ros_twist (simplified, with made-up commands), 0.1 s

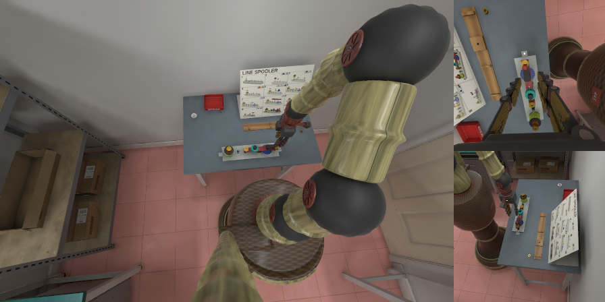R 408 -93 185, 0 -1 -100, -100 6 0, 38. Camera 32 189 1029, 36 -2 -93, -4 -100 0

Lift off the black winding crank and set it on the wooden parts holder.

twist: {linear: {x: 0.002, y: 0.094, z: -0.060}, angular: {x: -0.01, y: -0.07, z: 0.22}}
gripper: {position: 0.038}
